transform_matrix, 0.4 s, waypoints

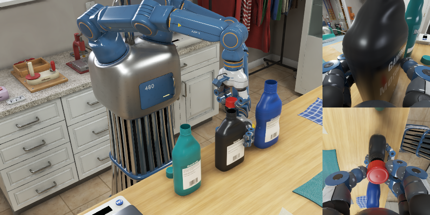R 643 -21 1167, 0 0 -100, -100 -3 0, 28, tips 0 -26 115, 16 25 117, -15 25 117. L 639 5 1003, 60 -79 -9, -79 -61 0, 70, tips 0 55 116, 15 -38 118, -15 -38 118. Camera 1395 -824 1765, -72 49 -49, 60 80 -7
right matrix: 0.026 -1.000 -0.003 0.643 -1.000 -0.026 0.001 -0.021 -0.001 0.003 -1.000 1.167; gripper: 0.028; thumb: 0.000 -0.026 0.115; index: 0.016 0.025 0.117; middle: -0.015 0.025 0.117
left matrix: 0.053 -0.795 0.605 0.639 -0.074 -0.607 -0.791 0.005 0.996 -0.003 -0.091 1.003; gripper: 0.070; thumb: 0.000 0.055 0.116; index: 0.015 -0.038 0.118; middle: -0.015 -0.038 0.118

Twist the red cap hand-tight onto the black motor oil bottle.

right matrix: 0.026 -1.000 -0.003 0.642 -1.000 -0.026 0.001 -0.021 -0.001 0.003 -1.000 1.168; gripper: 0.013; thumb: 0.000 -0.011 0.107; index: 0.012 0.012 0.111; middle: -0.012 0.011 0.111
left matrix: 0.053 -0.795 0.604 0.638 -0.074 -0.607 -0.792 0.004 0.996 -0.003 -0.091 1.003; gripper: 0.049; thumb: 0.000 0.033 0.114; index: 0.015 -0.023 0.113; middle: -0.015 -0.023 0.113
